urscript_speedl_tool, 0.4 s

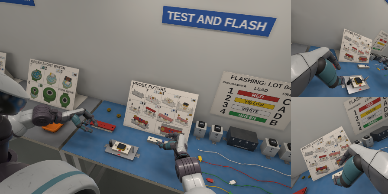R 126 710 606, -60 52 60, 70 -1 71, 29, tips 22 24 153, 22 92 155, 8 54 92. L -261 729 698, 75 61 -26, -33 0 -94, 14, tips 22 -34 153, 23 -83 155, 9 -54 93. Camera 858, 3 59 81, 100 -4 0

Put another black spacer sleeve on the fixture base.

speedl(in_tool([-0.086, 0.023, -0.103, -0.14, 0.03, 0.12]), a=5) # right
rq_move(194) # right
set_thumb([0.000, 0.000, 0.000]) # right
set_index([0.000, 0.000, 0.000]) # right
set_middle([0.000, 0.000, 0.000]) # right
speedl(in_tool([0.000, 0.000, 0.000, 0.00, 0.00, 0.00]), a=5) # left
rq_move(224) # left
set_thumb([0.000, 0.000, 0.000]) # left
set_index([0.000, 0.000, 0.000]) # left
set_middle([0.000, 0.000, 0.000]) # left
